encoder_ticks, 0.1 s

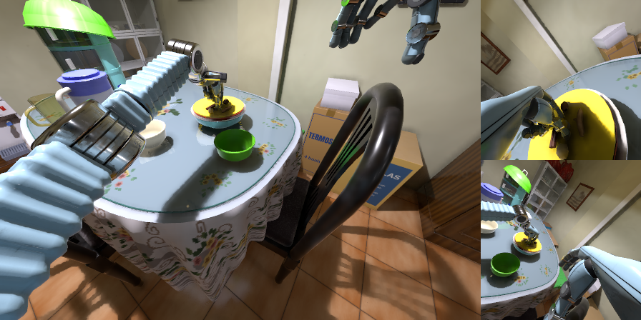R joints 102 93 -11 119 -87 110 -128, 502 -249 305, 0 0 -100, 100 0 0, 108, tips 16 23 126, 25 155 127, 7 155 127, -11 156 122, -28 156 103. L joints 111 23 -43 34 55 -58 10, 878 -42 73, 0 0 -100, -93 38 0, 8, tips 17 -66 126, 16 -112 127, 7 -70 81, -9 -63 71, -21 -60 63. Torso joints 107. Camera 257 -15 334, 73 -13 -67, -18 -98 0
3212,3106,1928,3403,1059,3301,589,108,16,23,126,25,155,127,7,155,127,-11,156,122,-28,156,103,3313,2305,1562,2435,2669,1393,2159,8,17,-66,126,16,-112,127,7,-70,81,-9,-63,71,-21,-60,63,107

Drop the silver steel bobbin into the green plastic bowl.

3212,3106,1928,3403,1059,3301,589,108,16,23,126,25,155,127,7,155,127,-11,156,122,-28,156,103,3310,2305,1563,2436,2669,1395,2158,6,17,-66,126,16,-112,127,7,-69,82,-9,-63,72,-20,-60,63,108
